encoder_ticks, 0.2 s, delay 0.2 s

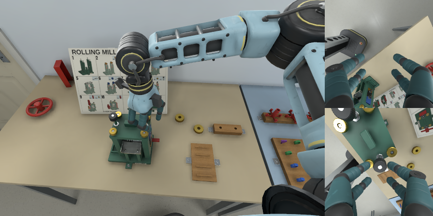R joints 106 26 -103 106 -75 84 -54, 401 -56 1080, -6 -5 -100, 65 -76 0, 33, tips 19 -24 131, 19 25 131, -19 24 131, -19 -24 131. L joints 120 99 -104 125 -84 105 58, 334 399 1128, -1 -1 -100, 87 50 -1, 56, tips 19 36 131, 19 -36 131, -19 -36 131, -19 36 131. Torso joints 791. Base. Camera 126 -19 1485, 60 -17 -78, -28 -96 0
3253,2347,877,3256,1195,3009,1435,33,19,-24,131,19,25,131,-19,24,131,-19,-24,131,3417,3170,862,3473,1093,3248,2706,56,19,36,131,19,-36,131,-19,-36,131,-19,36,131,791,0,0,2048

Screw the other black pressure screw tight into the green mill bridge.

3231,2350,898,3256,1121,3031,718,33,19,-25,131,19,24,131,-19,24,131,-19,-24,131,3415,3171,861,3474,1091,3246,2706,56,19,36,131,19,-36,131,-19,-36,131,-19,37,131,792,0,0,2048
